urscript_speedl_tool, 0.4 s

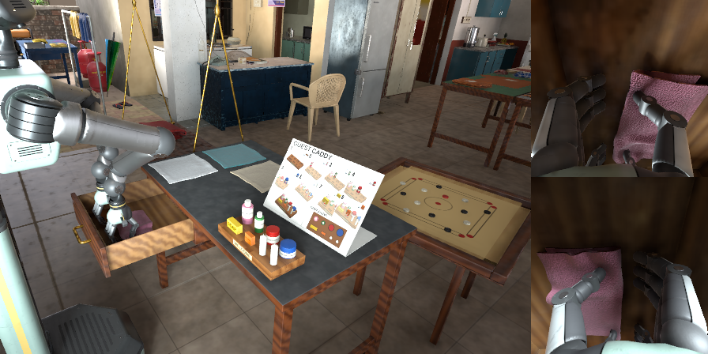R -537 887 1178, 2 100 -1, -79 1 -61, 40, tips 0 -30 145, 23 28 147, 0 28 147, -23 28 147. L -644 885 1314, 0 100 0, 79 0 61, 40, tips 0 30 145, 23 -28 146, 0 -28 147, -23 -28 146. Base. Camera 1565, 2 45 89, 100 -4 0

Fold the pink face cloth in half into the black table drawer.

speedl(in_tool([0.000, 0.000, 0.000, 0.00, 0.00, 0.00]), a=5) # right
rq_move(174) # right
set_thumb([0.000, 0.000, 0.000]) # right
set_index([0.000, 0.000, 0.000]) # right
set_middle([0.000, 0.000, 0.000]) # right
set_ring([0.000, 0.000, 0.000]) # right
speedl(in_tool([-0.001, 0.004, 0.000, 0.00, 0.00, 0.00]), a=5) # left
rq_move(174) # left
set_thumb([0.000, 0.000, 0.000]) # left
set_index([0.000, 0.000, 0.000]) # left
set_middle([0.000, 0.000, 0.000]) # left
set_ring([0.000, 0.000, 0.000]) # left
set_base([0.000, 0.000, 0.000])
